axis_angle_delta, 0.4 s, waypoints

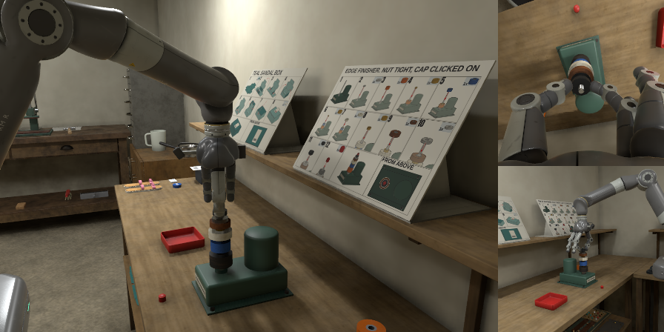R 579 174 233, 0 0 -100, 36 93 1, 28, tips 0 -27 175, 30 94 177, 0 25 177, -30 94 177. Camera 264 -660 543, 42 88 -23, 90 -43 0

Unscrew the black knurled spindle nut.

position: 0.1 -0.1 0.0; rotation: -0.01 0.00 1.00 47.1; gripper: 1.4; thumb: 0.0 1.9 -0.7; index: 0.0 0.0 0.0; middle: 0.0 -3.1 -1.3; ring: 0.0 0.0 0.0
